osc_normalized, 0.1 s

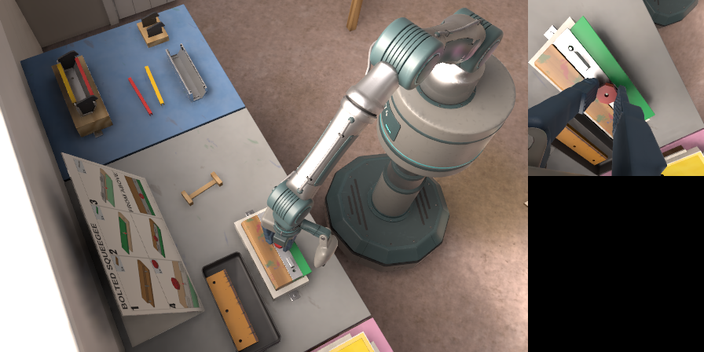R 544 394 911, 0 0 -100, -83 56 0, 28. Base. Camera 665 822 2111, -7 -46 -88, -99 12 1

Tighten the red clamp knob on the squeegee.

[0.017, 0.012, 0.001, 0.000, 0.001, -0.326, 0.99, 0.000, 0.000, 0.000]
